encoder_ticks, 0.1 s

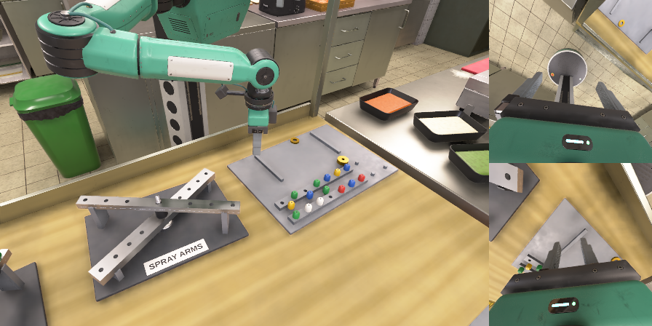R joints 80 68 -93 113 -99 80 15, 507 -363 85, 0 0 -100, -52 85 0, 40. L joints 110 24 -80 123 -65 94 -79, 371 26 353, 1 0 -100, 0 -100 0, 110. Torso joints 713. Base. Camera 823 -899 549, -42 64 -65, 83 56 1
2958,2817,986,3339,921,2957,2222,40,3302,2319,1133,3444,1304,3120,1154,110,713,0,0,2048

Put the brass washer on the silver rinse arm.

2954,2742,978,3333,908,2954,2292,40,3303,2319,1133,3444,1305,3120,1154,110,713,0,0,2048
